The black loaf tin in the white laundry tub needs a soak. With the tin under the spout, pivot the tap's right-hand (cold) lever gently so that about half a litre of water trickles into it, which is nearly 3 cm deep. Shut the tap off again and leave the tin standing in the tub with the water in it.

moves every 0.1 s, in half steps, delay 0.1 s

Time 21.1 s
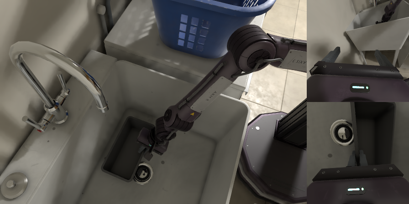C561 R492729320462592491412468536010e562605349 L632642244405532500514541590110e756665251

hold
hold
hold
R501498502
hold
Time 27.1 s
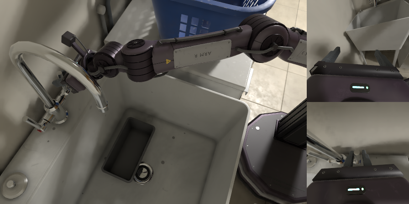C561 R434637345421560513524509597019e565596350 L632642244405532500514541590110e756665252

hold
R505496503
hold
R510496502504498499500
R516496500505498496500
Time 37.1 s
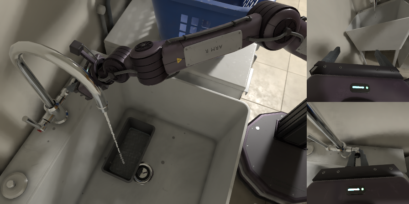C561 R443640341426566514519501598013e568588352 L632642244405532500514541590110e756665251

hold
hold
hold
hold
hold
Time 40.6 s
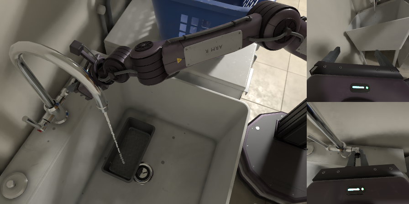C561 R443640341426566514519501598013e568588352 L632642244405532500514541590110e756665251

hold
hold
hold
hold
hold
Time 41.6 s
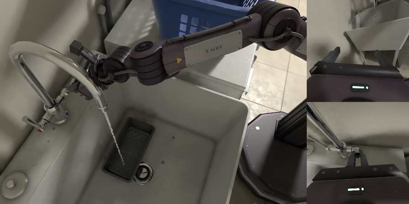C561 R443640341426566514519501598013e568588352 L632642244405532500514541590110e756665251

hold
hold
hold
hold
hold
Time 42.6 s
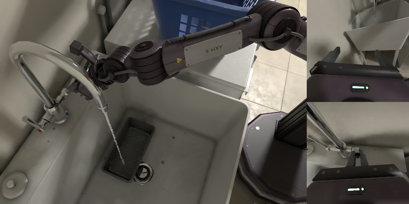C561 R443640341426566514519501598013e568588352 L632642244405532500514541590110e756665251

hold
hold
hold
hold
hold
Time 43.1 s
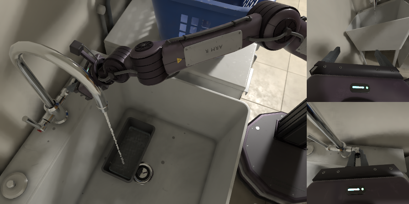C561 R443640341426566514519501598013e568588352 L632642244405532500514541590110e756665251

hold
hold
hold
hold
hold
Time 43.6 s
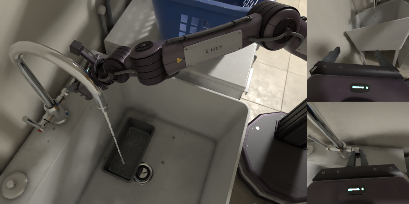C561 R443640341426566514519501598013e568588352 L632642244405532500514541590110e756665251

hold
hold
hold
hold
hold
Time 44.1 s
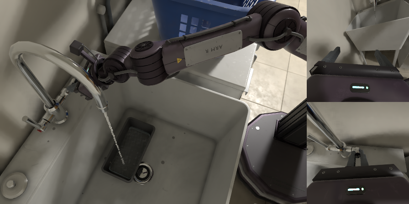C561 R443640341426566514519501598013e568588352 L632642244405532500514541590110e756665251

hold
hold
hold
hold
hold
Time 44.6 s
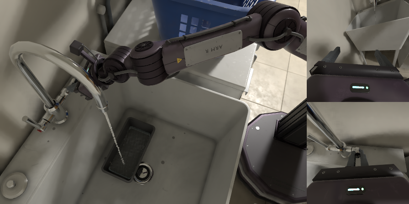C561 R443640341426566514519501598013e568588352 L632642244405532500514541590110e756665251

hold
hold
hold
hold
hold
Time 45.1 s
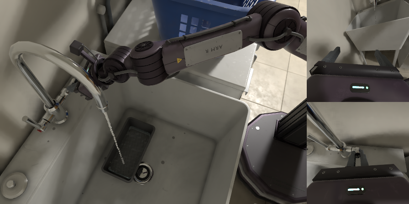C561 R443640341426566514519501598013e568588352 L632642244405532500514541590110e756665251

hold
hold
hold
hold
hold
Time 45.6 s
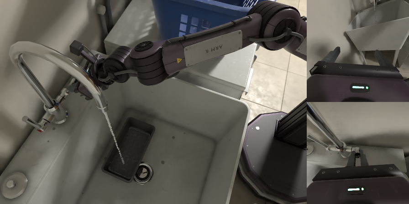C561 R443640341426566514519501598013e568588352 L632642244405532500514541590110e756665251

hold
hold
hold
hold
hold
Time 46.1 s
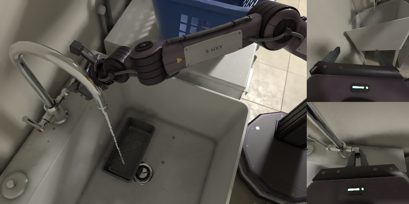C561 R443640341426566514519501598013e568588352 L632642244405532500514541590110e756665251

hold
hold
hold
hold
hold
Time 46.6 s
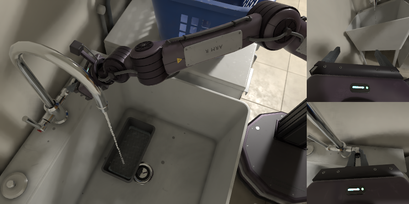C561 R443640341426566514519501598013e568588352 L632642244405532500514541590110e756665251

hold
hold
hold
hold
hold
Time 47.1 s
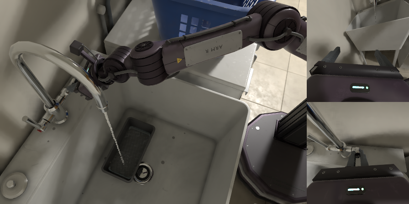C561 R443640341426566514519501598013e568588352 L632642244405532500514541590110e756665251

hold
hold
hold
hold
hold
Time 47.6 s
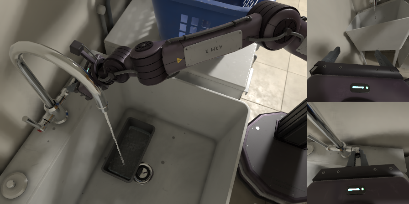C561 R443640341426566514519501598013e568588352 L632642244405532500514541590110e756665251

hold
hold
hold
hold
hold
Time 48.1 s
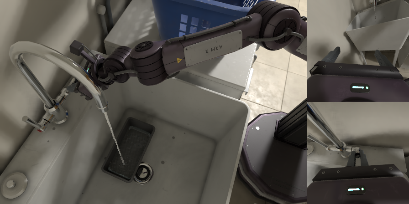C561 R443640341426566514519501598013e568588352 L632642244405532500514541590110e756665251

hold
hold
hold
hold
hold
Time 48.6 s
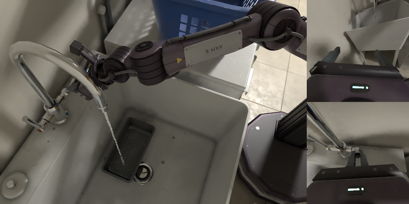C561 R443640341426566514519501598013e568588352 L632642244405532500514541590110e756665251

hold
hold
hold
hold
hold
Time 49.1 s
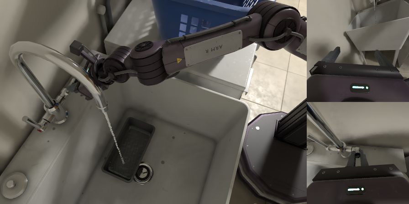C561 R443640341426566514519501598013e568588352 L632642244405532500514541590110e756665251

hold
hold
hold
hold
R507502502
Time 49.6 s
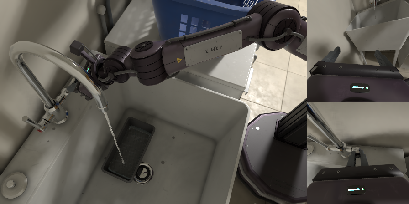C561 R443640341426566514519501598013e568588352 L632642244405532500514541590110e756665251

R503498503503502497500
R495494507501502502500
R489490509498502504500
R481484511498502507500
R476484512499504508500 L501498502
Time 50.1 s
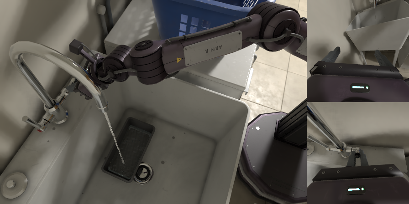C561 R442640341426567512519503598013e567589352 L632642244405532500514541590110e756665251

R475484513498504510500
R476486512497506513500
R475488513500508513500
R475490513500506510500
R474490516499506511500
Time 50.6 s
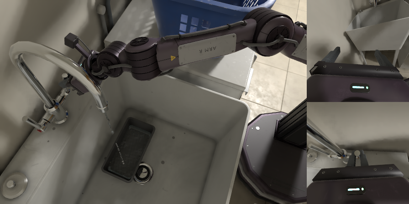C561 R437638343423563511521509597013e566593351 L632642244405532500514541590110e756665251

R479492515500506510500
R482494513501504507500 L501498502
R485494513502504506500 L500500503
hold
R489496509501500504500 L498498504
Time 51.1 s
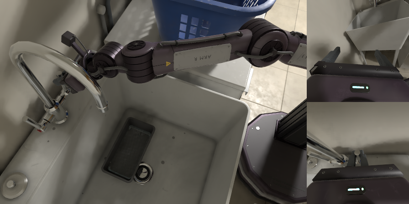C561 R433637344421560513525511596013e564598348 L633642243405532500514541590110e756665251

L500498503
R503500503500500500500
hold
hold
R501500504
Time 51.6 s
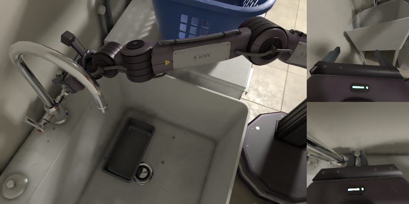C561 R433637345420559513524512596013e564597349 L632642244405532500514541590110e756665251

R504498502 L501498502
hold
hold
hold
R504498502500500500532
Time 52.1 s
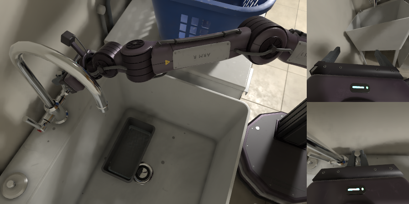C561 R433637345420559513524512596013e564597349 L632642244405532500514541590110e756665251

hold
hold
L503500500
hold
R506496501
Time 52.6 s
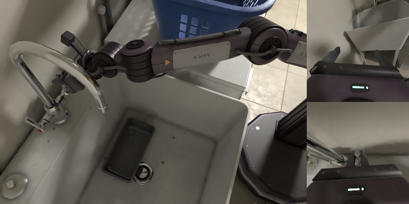C561 R433637345420559513524512596015e564597349 L632642244405532500514541590110e756665251

R506496501
L504498502
hold
R513490503501500502500
R527478504501500502505
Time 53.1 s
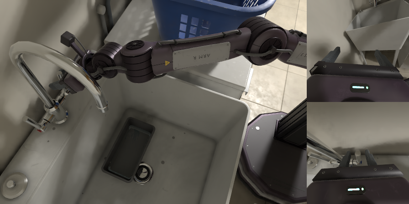C561 R433637344421559513524511596045e564597349 L632642244405532500514541590110e756665252

R546464499
R565452493500498500516
R576450491
R583456491502500499524
R580466490
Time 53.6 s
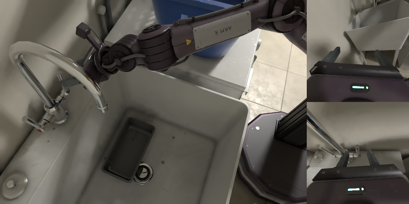C561 R446628343420558513523511597061e572582361 L632642244405532500514541590110e756665252

R575472493500502500507
R566476495
R556478495
R536486496
R516494497
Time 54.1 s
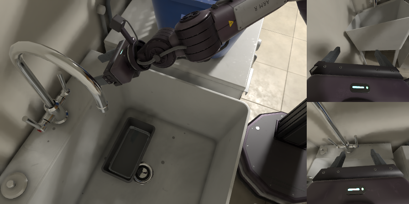C561 R464620341420558513524511596080e583571372 L632642244405532500514541590110e756665251

hold
L501498502
hold
hold
hold
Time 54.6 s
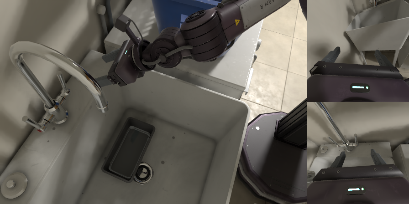C561 R466620340420559514524511596080e584571372 L632642244405532500514541590110e756665251

R503494500
hold
hold
hold
hold
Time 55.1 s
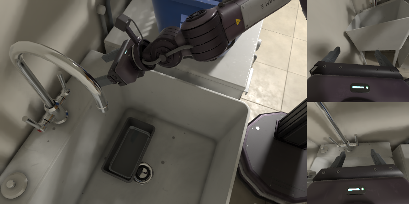C561 R466620340420559514524511596080e584570372 L632642244405532500514541590110e756665251

hold
hold
hold
hold
hold
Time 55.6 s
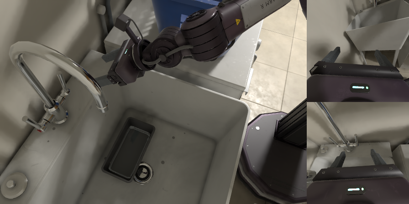C561 R466619340420559514524511596080e584570372 L632642244405532500514541590110e756665251

hold
hold
hold
hold
hold
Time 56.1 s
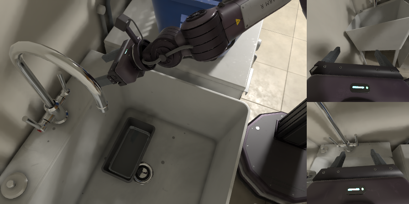C561 R466619340420559514524511596080e584570372 L632642244405532500514541590110e756665251

hold
hold
hold
hold
hold
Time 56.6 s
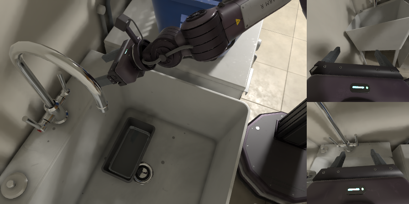C561 R466619340420559514524511596080e584570372 L632642244405532500514541590110e756665251

done
